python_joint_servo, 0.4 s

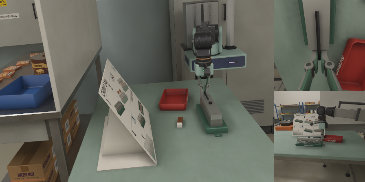R joints 13 98 137 131 0 -98 -12, 752 -165 75, 0 0 -100, -2 -100 0, 5. Torso joints 534. Base. Camera 2011 -414 557, -94 -3 -34, 0 100 -9
arm.servo_j([0.232, 1.706, 0.137, 0.131, 0.001, -1.705, -0.212])
arm.gripper.move(0.005)
torso.move(0.534)
base.move(0.000, 0.000, 0.000)

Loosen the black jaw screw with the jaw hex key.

arm.servo_j([0.231, 1.754, 0.140, 0.135, 0.001, -1.753, -0.211])
arm.gripper.move(0.000)
